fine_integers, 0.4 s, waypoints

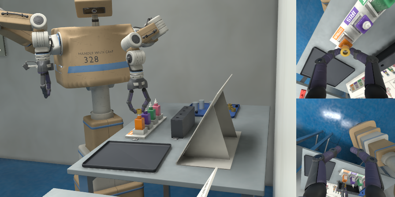R 269 -327 1071, 0 0 -100, -92 40 0, 23, tips 0 -20 146, 0 20 146. L 421 41 972, 0 0 -100, 5 100 0, 18, tips 0 17 145, 0 -18 146. Base. Camera 1822 -567 1357, -88 41 -21, 43 90 -5
26897,-32660,107087,-17175,26300,38,2304,0,-1991,14637,0,1973,14616,42088,4125,97156,806,31383,40,1839,0,1694,14549,0,-1805,14614,0,0,0

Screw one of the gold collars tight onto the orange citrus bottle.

26886,-32673,107085,-17182,26308,17,2290,0,-1990,14641,0,1966,14623,42077,4105,96195,-8809,30165,95,361,0,303,13996,0,295,13717,1,2,-2
